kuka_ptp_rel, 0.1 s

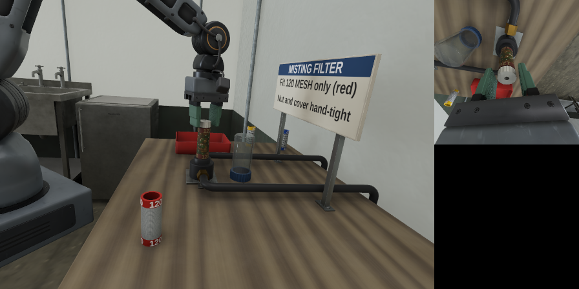R joints 34 13 107 1 60 84, 406 -230 154, 0 1 -100, -88 47 0, 43. Torso joints 467. Base. Camera -89 -548 264, 84 47 -28, 51 -86 8

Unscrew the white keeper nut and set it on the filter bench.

PTP_REL {A1 -0.04, A2 0.20, A3 -0.22, A4 -0.12, A5 0.27, A6 0.50}
GRIP(20.9)
